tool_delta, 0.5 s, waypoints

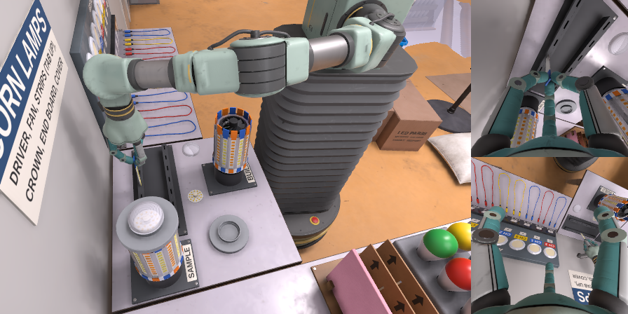R -145 211 834, 0 100 0, 9 0 -100, 142, tips 0 -82 147, 71 41 147, -71 41 147. L -217 543 461, 0 100 0, 25 0 97, 6, tips 0 11 146, 9 -5 147, -10 -6 147. Base. Camera 1449, 5 75 66, 100 -7 0

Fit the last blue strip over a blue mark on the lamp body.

R500500500500500500500 L493504454500500488494t500484491i479512485m520511487 B500500500
